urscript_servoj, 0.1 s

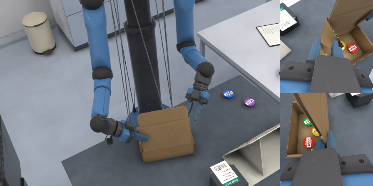R joints 6 23 75 55 -97 -95, 585 -88 168, 5 82 -58, 99 4 15, 8. L joints 4 -5 117 34 -68 -39, 541 132 200, 67 -47 -57, -58 -82 -1, 29. Torso joints 724. Base. Camera 1591 -121 1412, -72 3 -69, 14 98 -11
servoj([0.1098, 0.4027, 1.3093, 0.9647, -1.6882, -1.6619]) # right
rq_move(234) # right
servoj([0.0663, -0.0950, 2.0483, 0.5893, -1.1803, -0.6872]) # left
rq_move(177) # left
set_torso([0.724])
set_base([0.000, 0.000, 0.0000])

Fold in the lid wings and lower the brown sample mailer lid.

servoj([0.1151, 0.3184, 1.4149, 0.9729, -1.6248, -1.7544]) # right
rq_move(255) # right
servoj([0.0725, -0.1406, 2.0568, 0.6059, -1.1550, -0.7169]) # left
rq_move(176) # left
set_base([0.000, 0.000, 0.0001])
